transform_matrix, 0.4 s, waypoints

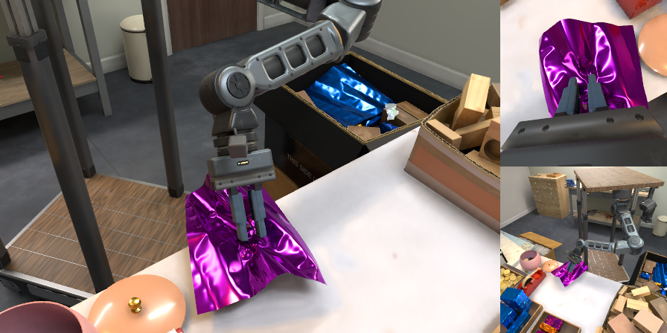R 630 -479 62, 34 -51 -79, -83 -56 0, 19. Camera 778 -949 565, -24 76 -61, 95 30 0
matrix: 0.447 -0.827 0.341 0.630 -0.653 -0.562 -0.507 -0.479 0.611 0.004 -0.791 0.062; gripper: 0.019

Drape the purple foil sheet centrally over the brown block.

matrix: 0.455 -0.827 0.331 0.623 -0.657 -0.562 -0.503 -0.469 0.602 0.011 -0.799 0.104; gripper: 0.040
